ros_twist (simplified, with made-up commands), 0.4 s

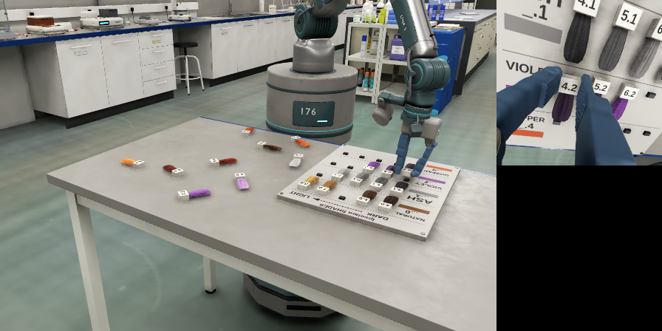R 594 196 43, -4 -8 -100, -52 -85 9, 25. Base. Camera 1616 -144 478, -92 -6 -39, -6 100 0

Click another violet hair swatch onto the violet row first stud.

twist: {linear: {x: 0.002, y: 0.002, z: -0.016}, angular: {x: 0.02, y: -0.02, z: 0.00}}
gripper: {position: 0.000}
cmd_vel: {linear: {x: 0.000, y: 0.000}, angular: {z: 0.000}}
